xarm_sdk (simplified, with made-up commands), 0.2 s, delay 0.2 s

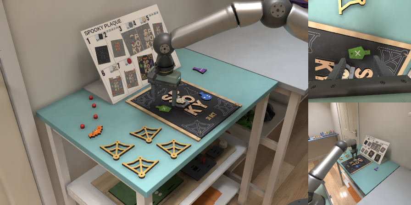R 633 352 849, 0 0 -100, 96 30 0, 67. Base. Camera -40 1132 1537, 56 -61 -56, -74 -67 -1
arm.set_servo_cartesian([632.7, 352.4, 848.6, -179.7, 0.0, 107.2])
arm.set_gripper_position(522)
base.move(0.0, 0.0, 0.0)

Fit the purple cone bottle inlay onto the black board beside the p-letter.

arm.set_servo_cartesian([656.1, 257.4, 861.2, -179.8, 0.0, 104.7])
base.move(0.0, 0.2, 0.0)
